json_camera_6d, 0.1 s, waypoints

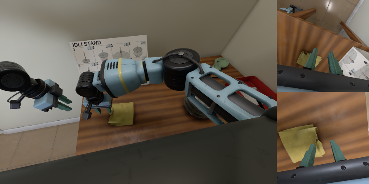R -172 98 552, 2 59 81, -100 6 -2, 41. L -314 59 483, 24 50 83, -35 -76 55, 29. Base. Camera 567, 0 -60 -80
{"right": {"position": [-0.172, 0.098, 0.552], "rotation": [0.060, 0.803, -0.593, -0.998, 0.063, -0.016], "gripper": 0.041}, "left": {"position": [-0.314, 0.059, 0.483], "rotation": [-0.905, 0.424, 0.002, -0.353, -0.755, 0.552], "gripper": 0.029}, "base": [0.000, 0.000, 0.000]}

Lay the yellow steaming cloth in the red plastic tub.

{"right": {"position": [-0.159, 0.086, 0.545], "rotation": [0.059, 0.802, -0.594, -0.997, 0.077, 0.004], "gripper": 0.050}, "left": {"position": [-0.314, 0.058, 0.482], "rotation": [-0.906, 0.424, 0.002, -0.353, -0.755, 0.552], "gripper": 0.029}, "base": [0.000, 0.000, -0.001]}
